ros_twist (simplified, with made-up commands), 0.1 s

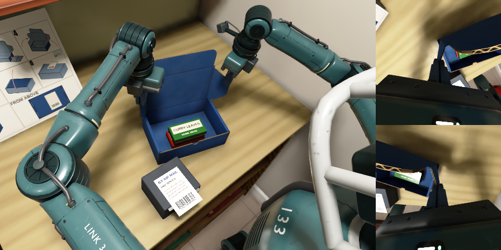R 522 -195 189, 10 5 -99, 44 -90 0, 2. L 560 68 189, 8 -7 -99, -67 -74 0, 2. Base. Camera 113 270 758, 45 -39 -80, -50 -85 13

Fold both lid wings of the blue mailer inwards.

right_twist: {linear: {x: -0.012, y: 0.058, z: 0.001}, angular: {x: -0.02, y: -0.04, z: -1.25}}
right_gripper: {position: 0.003}
left_twist: {linear: {x: -0.031, y: -0.054, z: 0.001}, angular: {x: 0.02, y: -0.01, z: 1.25}}
left_gripper: {position: 0.003}
cmd_vel: {linear: {x: 0.000, y: 0.000}, angular: {z: 0.00}}
